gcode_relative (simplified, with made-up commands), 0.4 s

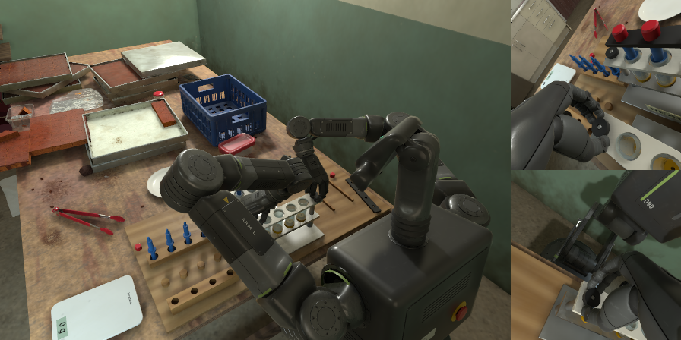R 438 -113 170, 0 0 -100, -100 7 0, 24, tips 16 26 125, 23 66 126, 6 66 125, -10 40 66, -21 39 60. L 437 121 170, 1 0 -100, -56 -83 -1, 24, tips 15 -27 124, 24 -66 125, 6 -66 126, -10 -40 66, -22 -39 60. Base. Camera -122 467 886, 66 -42 -62, -53 -85 1

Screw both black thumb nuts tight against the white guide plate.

T1 G91 G1 X-0.2 Y-0.4 Z-0.6 A0.2 B0.1 C-8.9 S21.2
T1 M100 (thumb) -0.5 -1.7 0.5
T1 M100 (index) 0.5 1.5 0.0
T1 M100 (middle) 0.0 -0.1 0.3
T1 M100 (ring) 0.0 -0.3 1.0
T1 M100 (little) 0.1 0.4 0.0
T2 G91 G1 X0.9 Y-0.4 Z-0.2 A0.0 B-0.1 C-9.1 S5.4
T2 M100 (thumb) 1.2 -11.1 -3.3
T2 M100 (index) -1.2 4.5 -1.6
T2 M100 (middle) 0.0 4.5 -2.5
T2 M100 (ring) 0.0 0.0 -4.1
T2 M100 (little) 1.0 0.0 -3.5
